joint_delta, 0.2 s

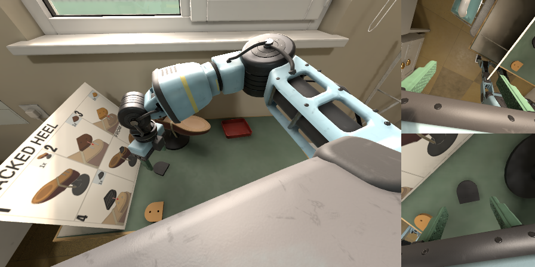R joints 116 7 -108 94 -79 73 34, 422 27 1000, 0 0 -100, 76 -65 0, 76. L joints 6 119 32 115 -54 96 -143, 334 370 1243, 0 0 -100, 0 -100 0, 110. Torso joints 490. Base. Head -21 48. Camera 124 -28 1412, 63 -24 -74, -36 -93 0

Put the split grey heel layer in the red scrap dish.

R535511535480542547469500 L499500500500500500500500 B500500500 E501500
